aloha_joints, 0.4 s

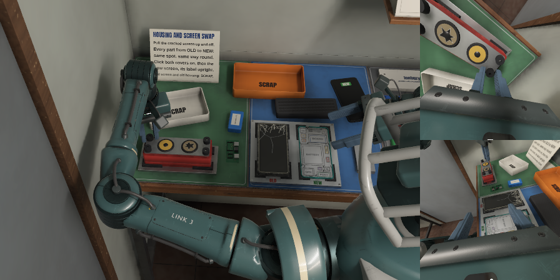R joints 129 47 -122 132 -67 13 -5, 365 4 148, 20 84 -51, 97 -24 -1, 78. L joints 103 65 -95 82 94 -97 -155, 488 433 72, 1 1 -100, -14 99 0, 21. Torso joints 286. Base. Camera -308 417 1010, 62 -11 -77, -17 -98 0
[1.801, 1.131, -1.667, 1.429, 1.644, -1.690, -2.704, 0.20, 2.244, 0.816, -2.131, 2.309, -1.172, 0.221, -0.086, 0.71, 0.286, 0.000, 0.000, 0.000]

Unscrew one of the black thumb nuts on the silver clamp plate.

[1.809, 1.129, -1.682, 1.427, 1.650, -1.684, -2.111, 0.10, 2.244, 0.814, -2.132, 2.309, -1.174, 0.218, -0.085, 0.71, 0.286, 0.000, 0.000, 0.000]
